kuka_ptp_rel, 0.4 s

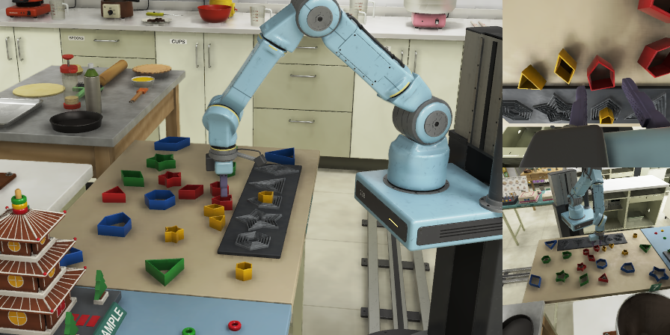R joints -6 43 -18 107 12 39 -24, 554 -58 855, 0 0 -100, -20 -98 0, 48. Torso joints 512. Base. Camera 919 1495 1527, -25 -90 -36, -96 27 0

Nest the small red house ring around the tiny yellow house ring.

PTP_REL {A1 0.45, A2 1.05, A3 0.62, A4 0.09, A5 0.78, A6 -1.40, A7 0.03}
